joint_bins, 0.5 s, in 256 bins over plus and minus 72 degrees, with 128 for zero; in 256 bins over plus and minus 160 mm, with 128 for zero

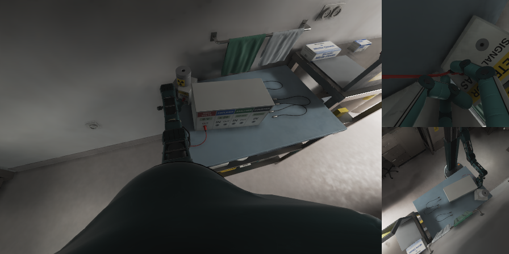R joints 2 41 55 -2 -93 34, 682 -84 53, 56 -41 -72, 58 -42 69, 27, tips 0 30 106, 16 9 153, -15 9 152. Torso joints 674. Base. Camera 96 -15 753, 50 -11 -86, -22 -98 0

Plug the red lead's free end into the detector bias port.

128 128 128 128 128 128 4 128 128 128 117 121 124 136 124 126 128 128 128 128
